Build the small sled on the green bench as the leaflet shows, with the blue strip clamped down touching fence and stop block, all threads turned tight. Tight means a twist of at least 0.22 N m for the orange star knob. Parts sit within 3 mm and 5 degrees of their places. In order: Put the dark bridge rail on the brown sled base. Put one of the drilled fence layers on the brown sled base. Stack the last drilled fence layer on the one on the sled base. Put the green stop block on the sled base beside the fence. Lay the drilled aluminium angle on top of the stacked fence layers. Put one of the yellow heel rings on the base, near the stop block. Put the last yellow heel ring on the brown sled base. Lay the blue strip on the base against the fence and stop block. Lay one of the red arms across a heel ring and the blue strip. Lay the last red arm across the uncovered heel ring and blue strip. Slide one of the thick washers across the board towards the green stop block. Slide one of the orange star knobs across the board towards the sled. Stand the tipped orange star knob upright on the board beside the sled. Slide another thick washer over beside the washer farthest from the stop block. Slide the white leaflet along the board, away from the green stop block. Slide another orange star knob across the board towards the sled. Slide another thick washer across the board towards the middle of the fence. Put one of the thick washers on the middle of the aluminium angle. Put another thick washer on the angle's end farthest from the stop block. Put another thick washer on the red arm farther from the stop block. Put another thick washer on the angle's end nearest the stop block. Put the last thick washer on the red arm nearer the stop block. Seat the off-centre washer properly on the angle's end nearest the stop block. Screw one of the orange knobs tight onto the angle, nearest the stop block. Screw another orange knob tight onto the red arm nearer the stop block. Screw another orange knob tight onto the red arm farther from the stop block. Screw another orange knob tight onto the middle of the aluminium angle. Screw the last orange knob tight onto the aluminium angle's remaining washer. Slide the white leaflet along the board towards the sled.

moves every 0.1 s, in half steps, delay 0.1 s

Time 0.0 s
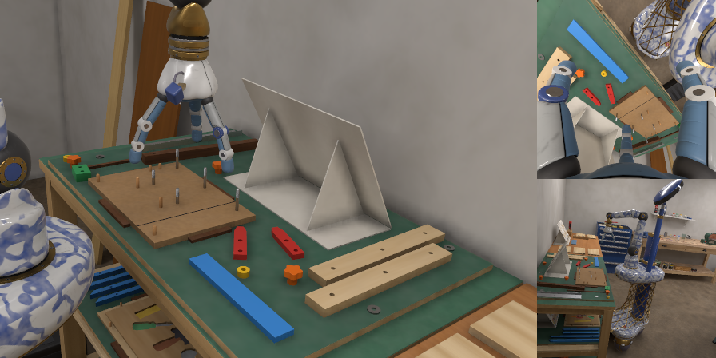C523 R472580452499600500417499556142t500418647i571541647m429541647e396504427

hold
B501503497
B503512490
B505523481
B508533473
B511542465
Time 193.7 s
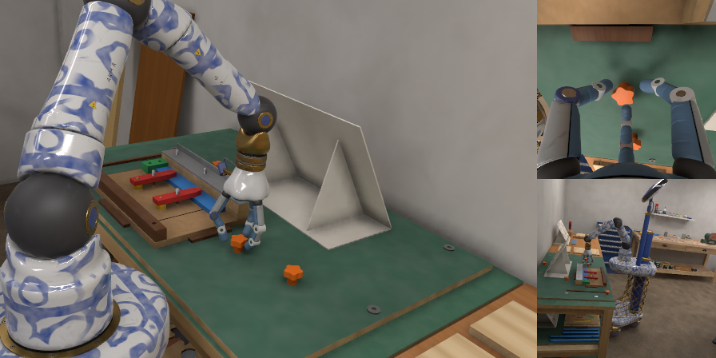C523 R494639491492599492599509513046t500469646i526515646m473515647e444526463

R500442500
R500412500
R500394500
R500384500
R500380500
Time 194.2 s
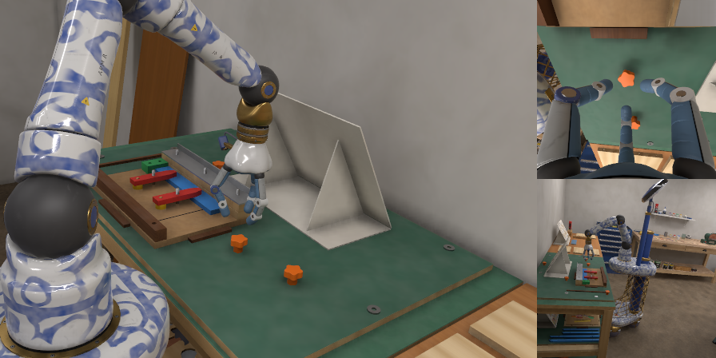C523 R494622491493599493599508513046t500469646i526516646m473515647e441519454

R502380499e489474459
R500380500e491480465
R500380500e497484469
R504380501t500502500i498499500m503499500
R522386501500502500500t500508500i493496500m508496500
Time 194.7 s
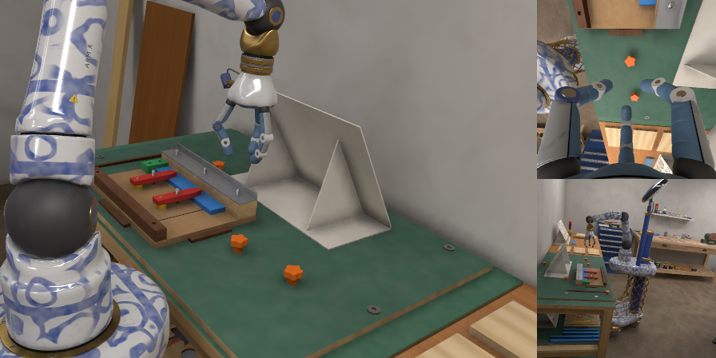C523 R494593491493600493599508513046t500469646i526516646m473515647e439511442

R541398502501506496500t500511500i490494500m511494500
R574428505505514483500t500511500i490494500m511494499
R601460508507520474500t500511500i490494500m510494499
R613484507511522471500t500502499i497498499m504498498
R620496507513524472500t500505498i493496497m508495497
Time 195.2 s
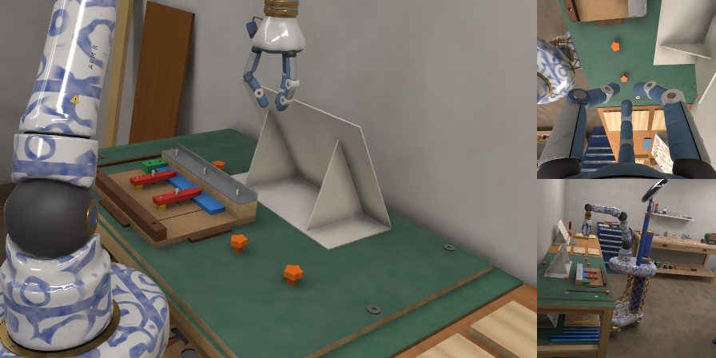C523 R509567492503600497600497505020t500482646i516509647m485509646e444513444

R622500507513522472500t500503500i497498500m502499500e533526533
R622500507515522471500t500503500i497498499m502499500e535528532
R620500509517522470500t500504499i495497498m503498498
R620500507518520472500t500499501i501501501m498501501
R620502507518520472500t500501500i498499500m502499500
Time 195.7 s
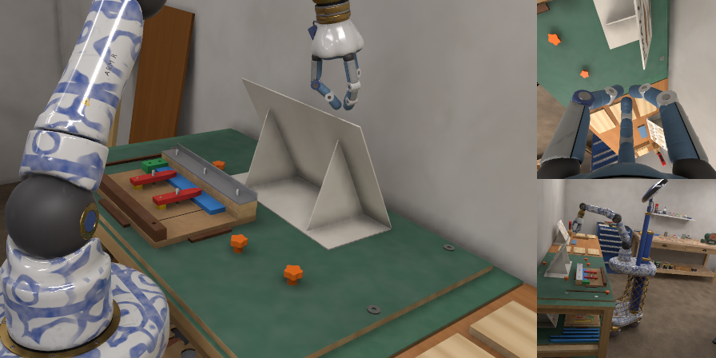C523 R541566495527596506595474482009t500487646i510506645m490506645e455520452

R620502509519520472500t500499501i502501502m498501502
R620500509522518473500t500501500i499499500m501500500
R622500507522518473500t500505498i495497497m505497497
R622506507524518472500t500500501i501501501m499501501
R619514510524518472500t500499501
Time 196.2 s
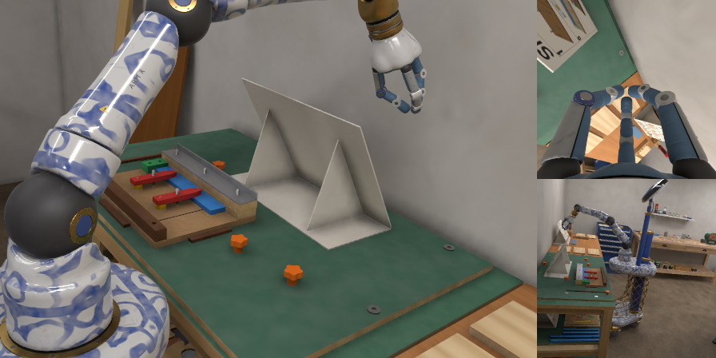C523 R573566497549586514582460460006t500488646i509505645m491506645e470529455

R603542509521514477500
R586574507517510481500i502501501
R553598506510506488500
R525614506e501530527
R510620505
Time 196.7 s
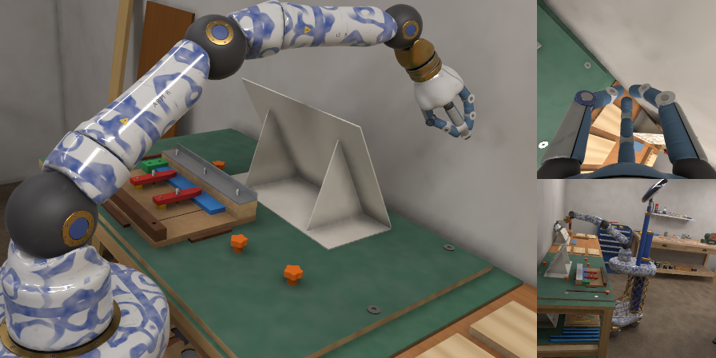C523 R598580500564574520570455444010t500487647i511507647m489507646e482540458

R506624504
R506624504
R505620502
R505616502
R505608502
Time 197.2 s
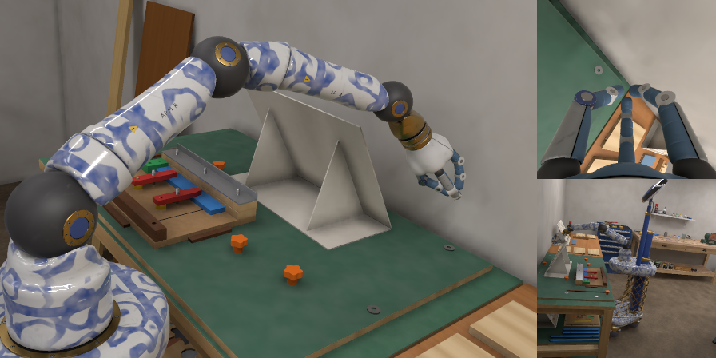C523 R600613501565573520569455444010t500487647i511507647m489507647e484549463

R503586503
R503556501
R500526500
hold
hold
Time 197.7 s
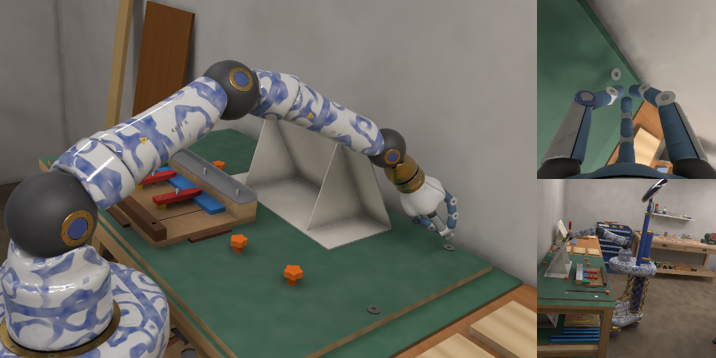C523 R601632502565573520569455444010t500487647i511507647m489507647e488558465

hold
R500500500
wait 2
R517516511
R532532522
R536540523
R526534518499498498500
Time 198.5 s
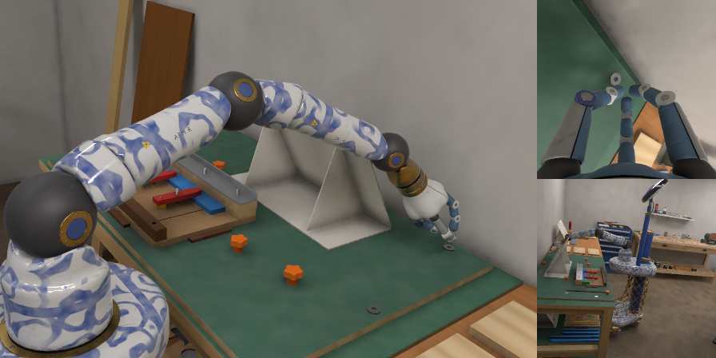C523 R604636504565573520569455444010t500487647i511507647m489507647e491564465

R514520510
R506508504
hold
hold
R500500500
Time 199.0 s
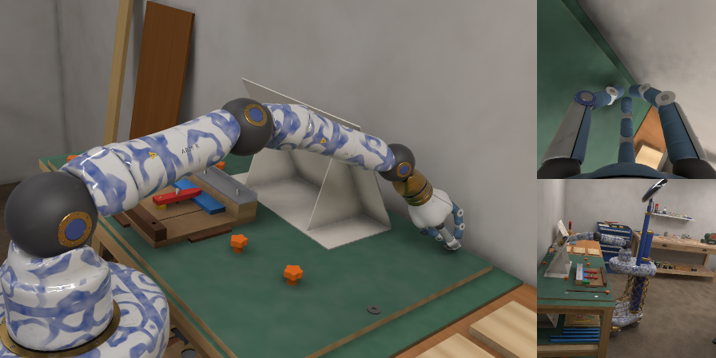C523 R608640506565573520569454444010t500487647i511507647m489507647e494572464

R500504500
R500506500
R500508500
R500508500
R500508500
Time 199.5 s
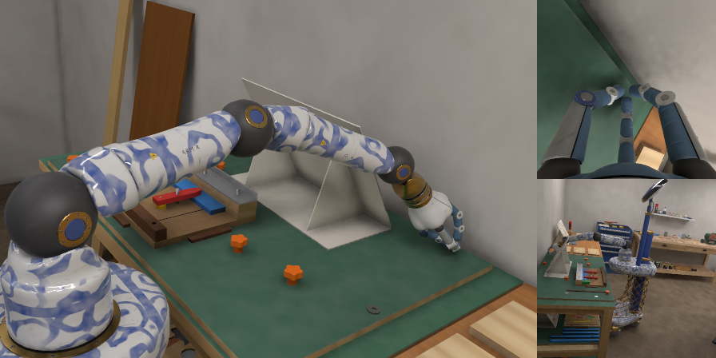C523 R608642506565573521569454444009t500488646i511507647m489507647e495573464

R500498500
Rt500497501
hold
hold
hold
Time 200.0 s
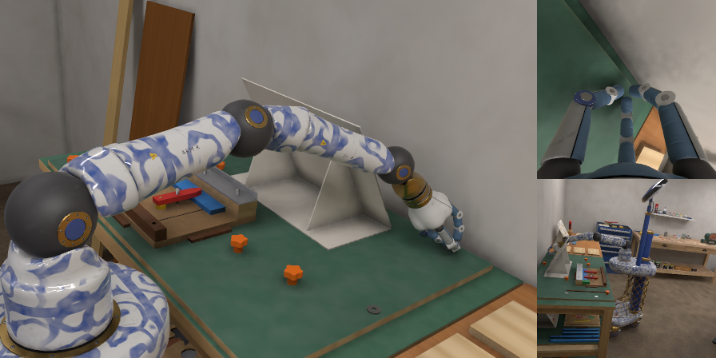C523 R608642506565573521569454444010t500487646i511507647m489507647e495573464

hold
R499504498
R497508499
R497508499
R496506495
R493504492t500496502
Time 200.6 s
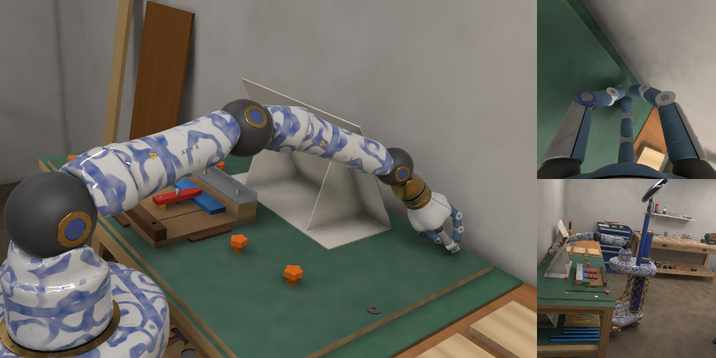C523 R607642506565573521569454444008t500490645i511507647m489507647e494573464

R491504493t500495503
R492504496t500495503
Rt500494503
hold
Rt500493503
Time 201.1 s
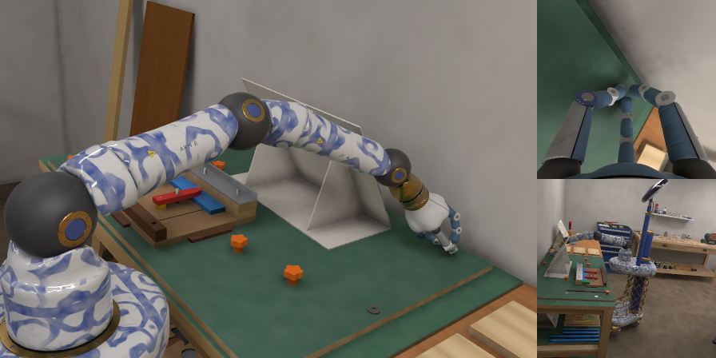C523 R606642505565573521569454444008t500490646i511507647m489507647e493570465

hold
R497506497t500492503
R483506483
R464504466t500491503
R447506453
R436508447
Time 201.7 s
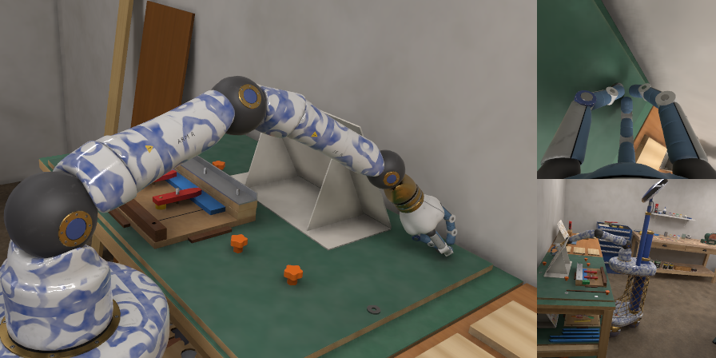C523 R601642501566572521569454444010t500487646i511507647m489507647e491564464

R430508443
R429508441
R429508441
R430508443
R431508444t500493503
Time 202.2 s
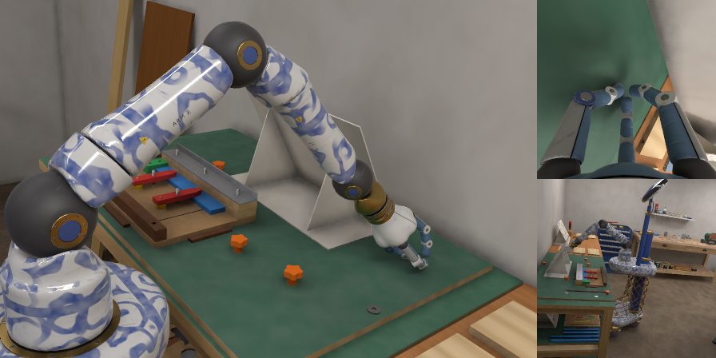C523 R584642486566572521568454444010t500487646i511507647m489507647e490541450

R433508444
R430508443
R430508443
R431506444
R433506444
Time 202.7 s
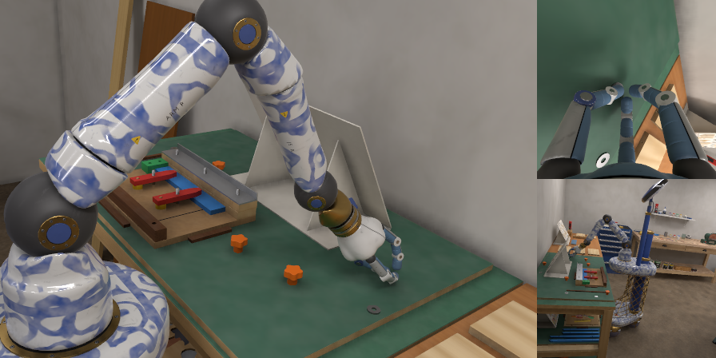C523 R566642471566572521568454444010t500487647i511507647m489507647e489528434

R432506442
R430506443t500493502
R431506444e489478459
R433506446499500503500e490482461
R444506452e488486473
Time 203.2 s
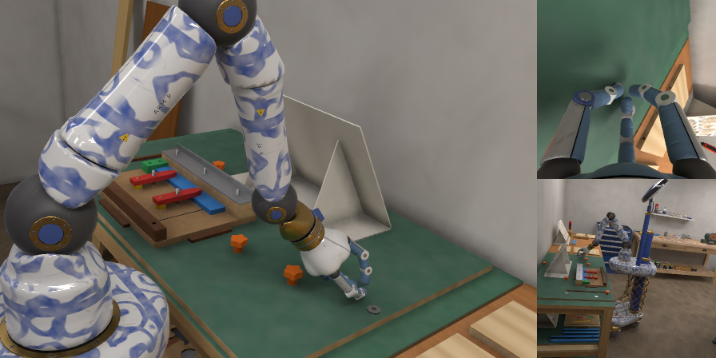C523 R548641456566572521568454444011t500486647i511507647m489507647e485521423

R457506465e489490483
R475506479t500494503e497496491
Re501500497
hold
Rt500494503
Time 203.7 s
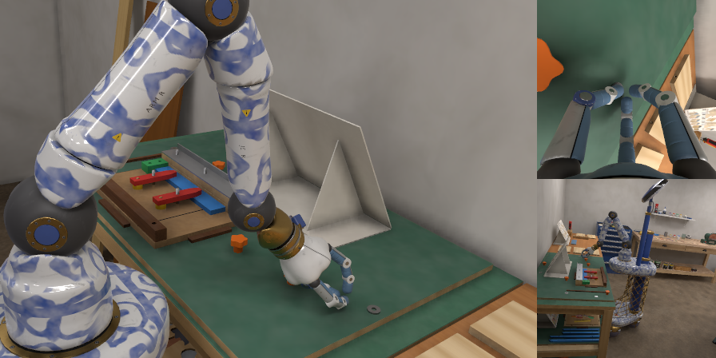C523 R541641450565573521569454444010t500487647i511507647m489507647e483518418

hold
hold
hold
R501478497t500491502i502501500m498501500
R501448497t500484502i507504500m493504500
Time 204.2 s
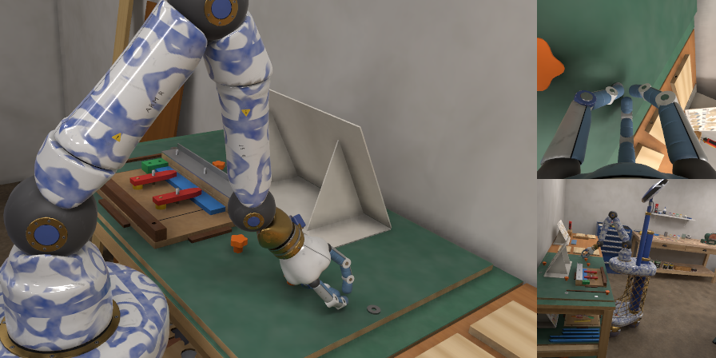C523 R541641450565573521569454444011t500486647i511507647m489507647e483518418

R499418498t500486499i512507500m488506500
R502400499t500492498i511506500m488506500
R502392499t500498498
R501394497498500501500t500501499i504502500
R499420498
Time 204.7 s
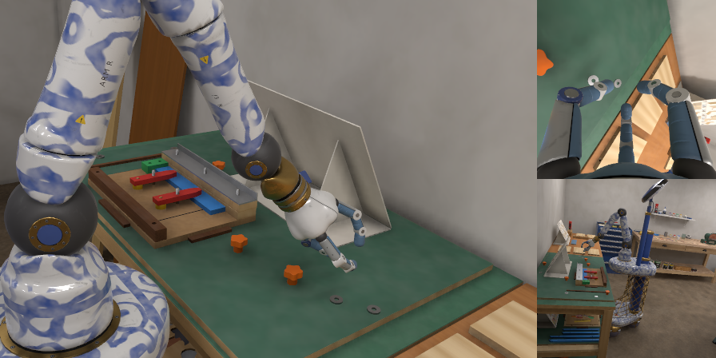C523 R541617450565573521569454444039t500471647i523513647m476513646e460507414

R501448502
R502464499
R501464497500502500500
R501464497
R500464500499500503500
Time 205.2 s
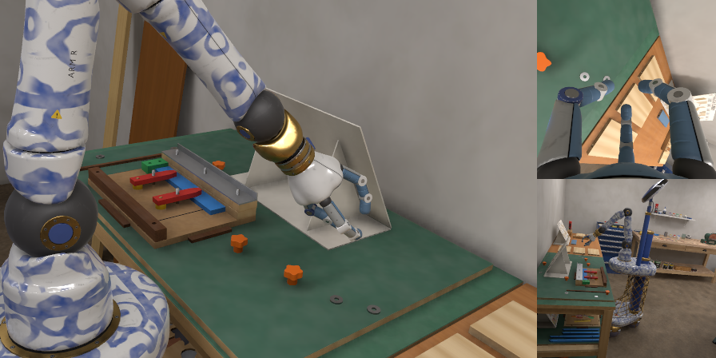C523 R541603450566573521569454444040t500472647i524514647m475514646e446504410

R498454501
R498442501e472496470
R499438503e476498464
R499428504501500502500
R498410507
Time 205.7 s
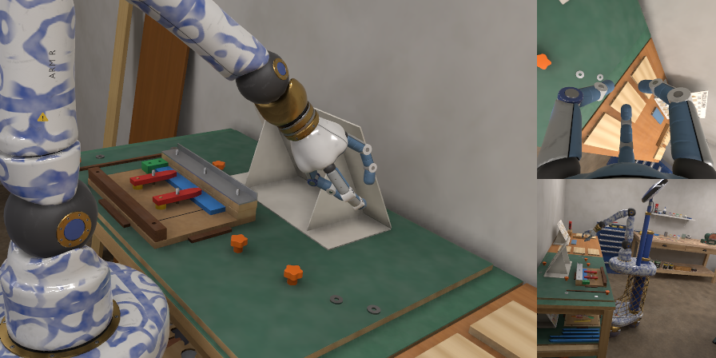C523 R542589450565573521569454444040t500472647i524514647m475514646e439503403

R494406519496496501500
R490420542492488501500
R484446568485480501500
R478472587481474501500
R474490597479470501500
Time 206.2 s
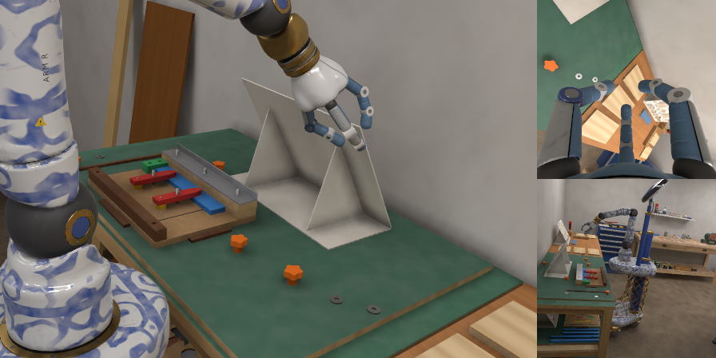C523 R538569461562575522575451455040t500472647i524514647m475514646e436503398

R472498604479468501500
R472502604479468501500
R471504607481468501500
R471502607481466501500
R471502607483466500500
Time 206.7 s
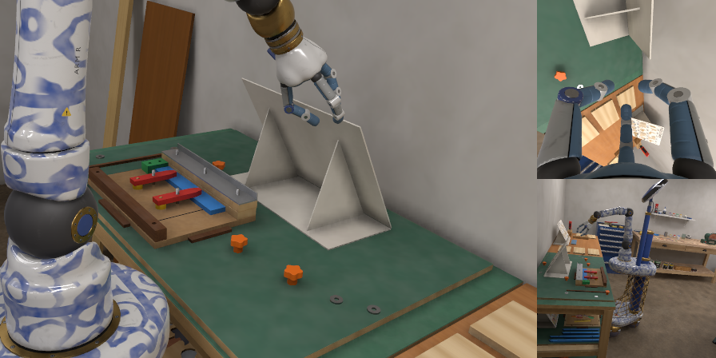C523 R530569489555580524583446489040t500472647i524514647m475514647e442503412

R470502605483466500500
R470504605484466502500
R471504607485464501500e530522564
R471504607487464498500e539526560
R472502604487466498500e547530557
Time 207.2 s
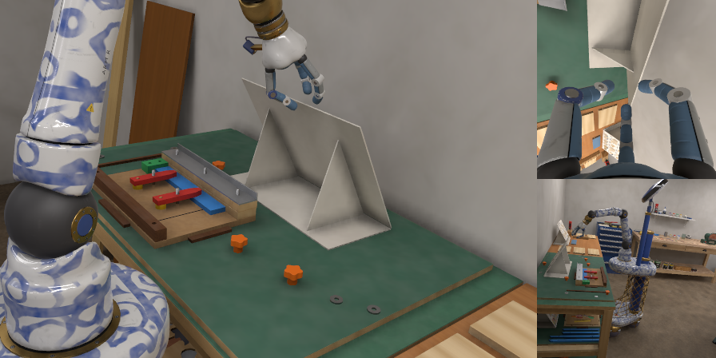C523 R521570518547585526581447525040t500472647i524514647m475514646e449508430

R473502601487466498500e551536558
R477502589489470500500e547536553
R484502566493478498500e535532538
R490500538497486499500
R495498515
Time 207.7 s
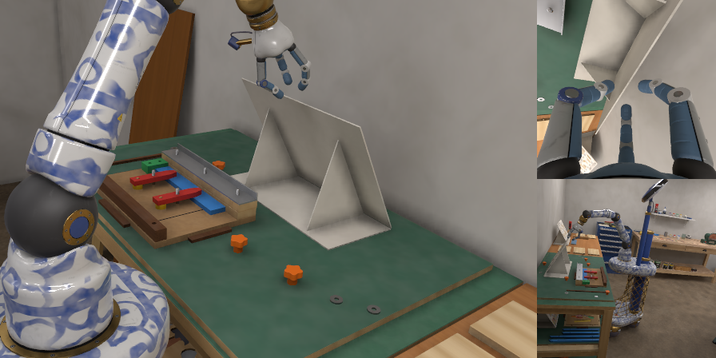C523 R514571540540587528571451550040t500472647i524514647m475514646e461517445

R499498503
hold
hold
R505516513
R511532524e522520520
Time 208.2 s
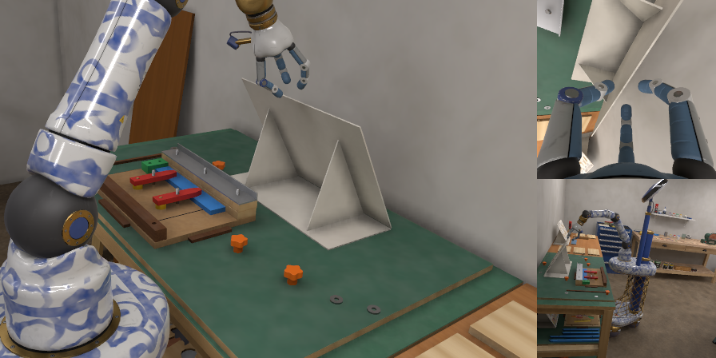C523 R514571541540587529571451551040t500472647i524514647m475514646e461518446

R517542528501502497500e530524519
R518540521e529522515
R514534514
R512528510
R508516505
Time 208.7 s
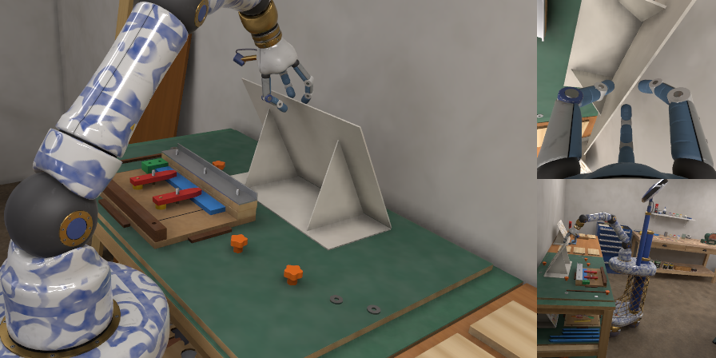C523 R518581547541587529571450550040t500472647i524514647m475514646e467524451

hold
R500500500
Rt500503500i497499500m502499500
Rt500505500i496497500m504498500
Rt500505500i496497500m504498500
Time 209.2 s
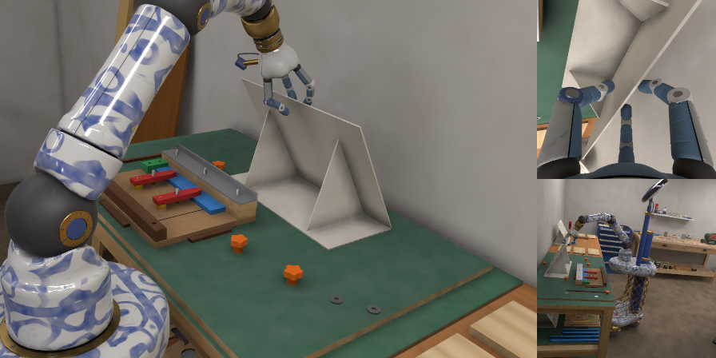C523 R519583548541586529571450550038t500473647i523514647m476513646e468525452

Rt500505500i496497500m504498500
Rt500505500i495498500m504498500
Rt500505500i495498500m504498500
Rt500505500i495498500m504498500
Rt500505500i495497500m504498500
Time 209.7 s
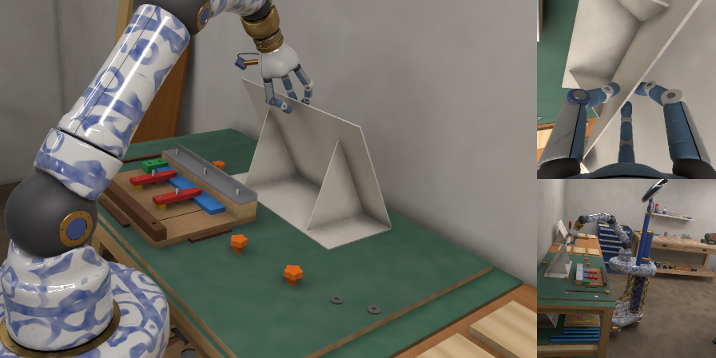C523 R519583548541586529571450550024t500481647i517510647m482510647e468525451

Rt500505500i495497500m504498500
Rt500505500i495497500m504498500
Rt500505500i495497500m504497500
Rt500505500i495497500m504497500
Rt500505500i495497500m505497500
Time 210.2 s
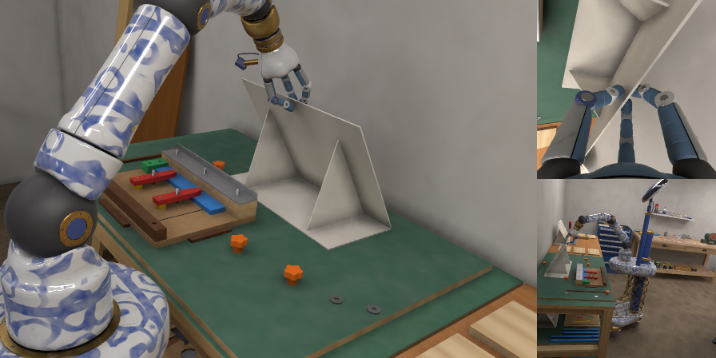C523 R519583548541586529571450550010t500488647i510506647m487507647e468525451

Rt500501500i499499499m505498500
Rt500500499m505497500
Rm506496499
Rt500502499i499498499m504497499
Rt500510495i489493494m510494493
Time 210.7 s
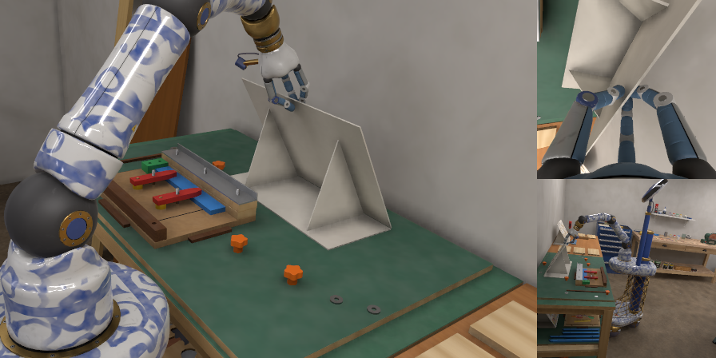C523 R519583548541586529571450550005t500489647i509506647m493505648e468525451

Rt500518491i480488487m518488486
Rt500523486i474484480m524484479
Ri476485481
Rt500521487i477485481m522485481
Rm523485480
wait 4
R499496498
hold
hold
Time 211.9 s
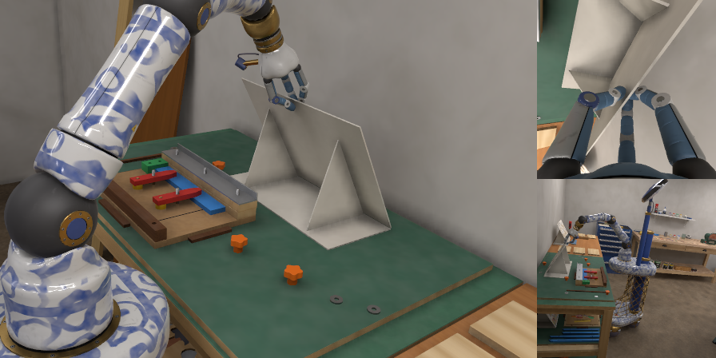C523 R519583548541586529571450550000t500491646i506504645m495504646e468525451

hold
R512498481
R524496461
R531496450
R533498450
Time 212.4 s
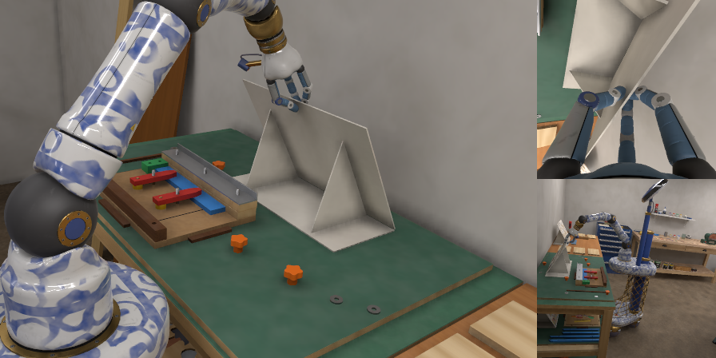C523 R521582544541586529571450550000t500491646i506504645m495504646e469523448

R533498450e515486460
R534498447498500501500
R535498449
R533498450e513488461
R533498450e517490460
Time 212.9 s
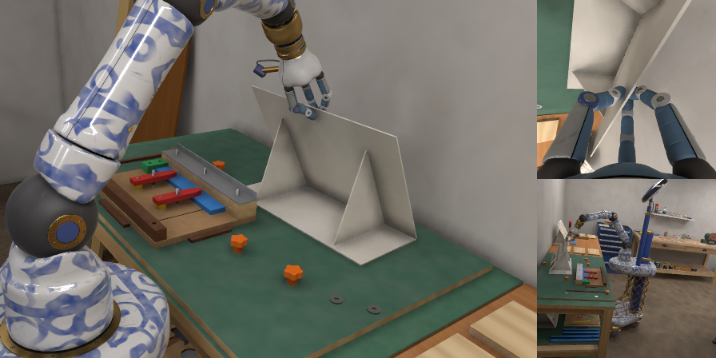C523 R529582532541586529570450550000t500491646i506504645m495505646e472518438

R535498449e517492460
R533498450e515494460
R533500450e517496460
R533500450e515498460
R533500450e517500460
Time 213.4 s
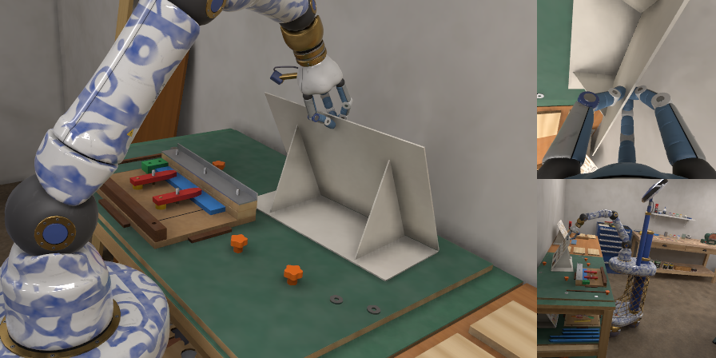C523 R539582517541586529570450550000t500491646i506504645m495505646e476516427

R533498450e516500462
R535498449e518502462
R533498450e516504462
R533500450e518506462
R533498450e518506462
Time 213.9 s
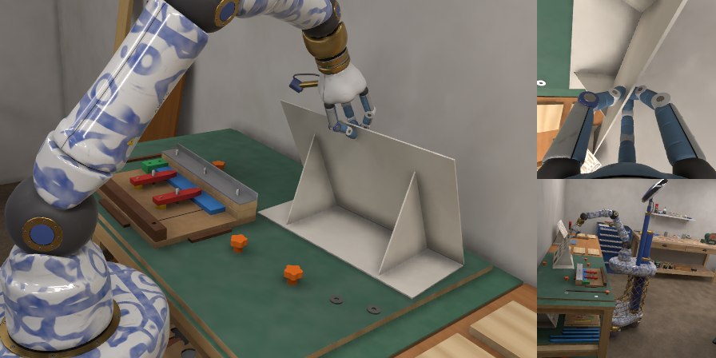C523 R549582504541586529570450550000t500491646i506504645m495505646e481517416

R533498450e520508461
R533498450t500520488m523484479
R533500450e515508465
R530500455e519512463
R528500460e515510471
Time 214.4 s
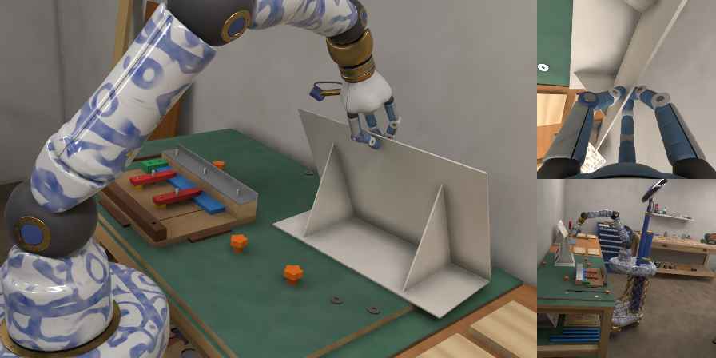C523 R558582491541586529570450550000t500491646i506504645m495505646e485518406

R516498475e505504485
Re501500497
Ri476486481m523485481
hold
hold
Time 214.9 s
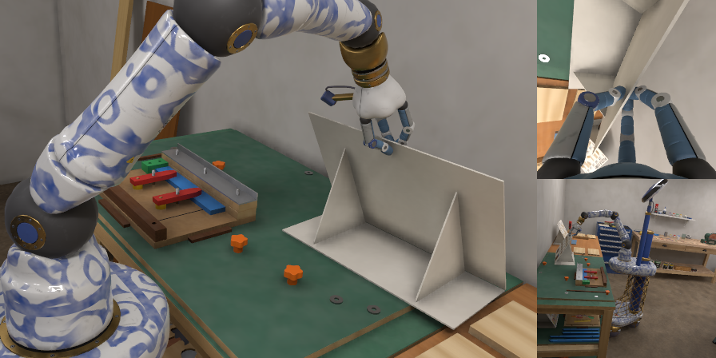C523 R561582485541586529570450550000t500491646i506504645m495505646e487520402

hold
R500500500
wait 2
R500502500t500510495i487492492m512492492
Rt500499500i499500500m501500500
R500500500i501500500m499500500
Rt500499500i501501500m499501500
Rt500499499i501500499m498501499
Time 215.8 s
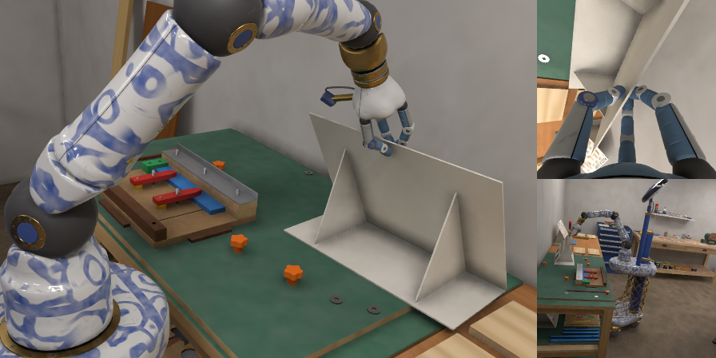C523 R561582485541586529570450550003t500489647i507505646m494506647e487520402

Rt500498499i502501499m498501499
Rt500491500i508504500m490504500
Rt500488500i512506501m485506500
Rt500491500m488505500
Rt500496500m494503501
hold
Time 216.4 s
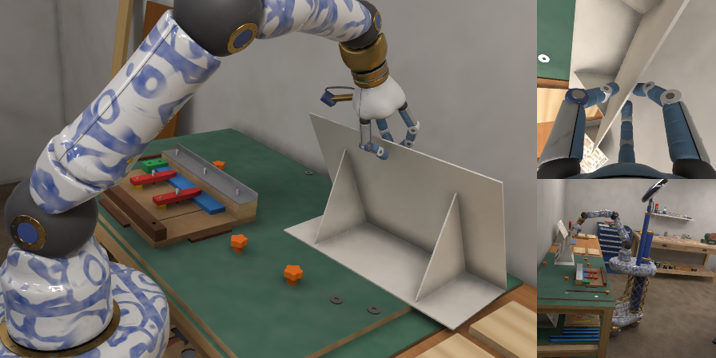C523 R561582485541586529570450550027t500478646i517510646m482511646e487520402

Rm500500501
R497492497
R492482495
R484468491e490496484
R478458487e488494479
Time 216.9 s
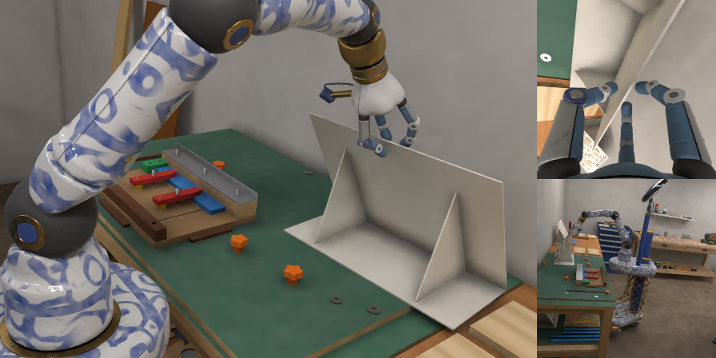C523 R560580484541586529570450550030t500477647i520511647m480512647e486519401

R480458486
R485468488
R492482495e499500492
Re504504494
hold
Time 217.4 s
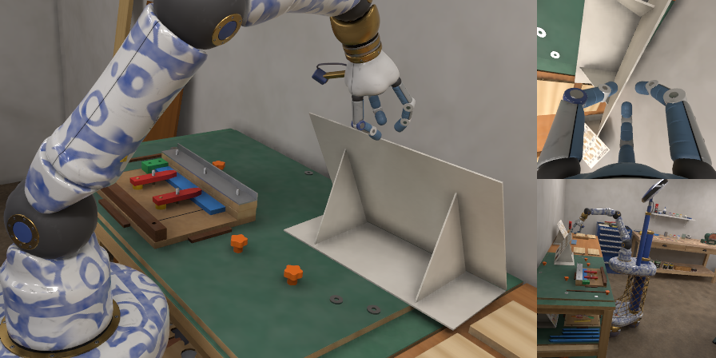C523 R556572482541586529570450550030t500477647i520511647m480512647e483517397

hold
hold
hold
R506480504501504502500t500495500i505503500m495502500
R514466510505512502500t500491500i508505500m492504500
R530474523512534504500i507504500
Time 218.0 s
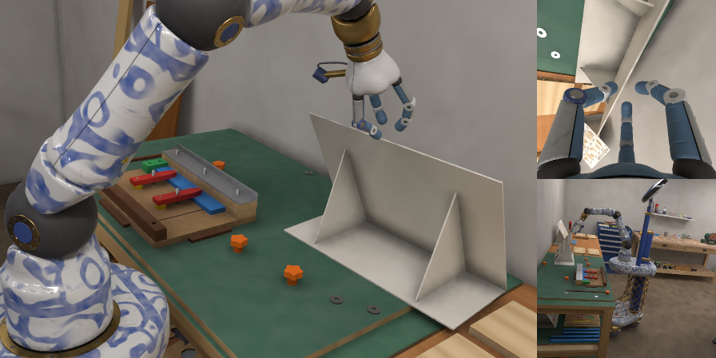C523 R557570482541587529571450549032t500476647i521512647m480512647e483518398

R545488535522556507500
R556496541526566507500
R557498541528568507500
R558498543531570504500
R559500544532570501500
